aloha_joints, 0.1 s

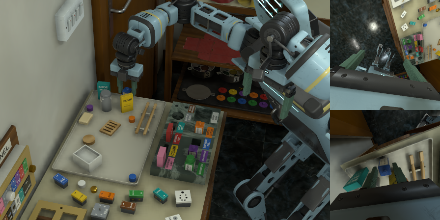R joints 135 77 -106 101 -88 86 -16, 469 -478 54, 0 0 -100, -63 77 0, 42. L joints 169 32 -88 88 133 -115 80, 399 159 434, 0 -1 -100, 22 -98 1, 110. Torso joints 338. Base. Camera 1148 894 1255, -40 -65 -64, -86 50 3
[2.957, 0.552, -1.535, 1.544, 2.323, -2.007, 1.399, 1.00, 2.350, 1.352, -1.857, 1.762, -1.535, 1.494, -0.283, 0.39, 0.338, 0.000, 0.000, 0.000]

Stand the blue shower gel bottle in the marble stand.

[2.957, 0.552, -1.535, 1.544, 2.323, -2.007, 1.399, 1.00, 2.350, 1.352, -1.857, 1.762, -1.535, 1.494, -0.283, 0.24, 0.338, 0.000, 0.000, 0.000]
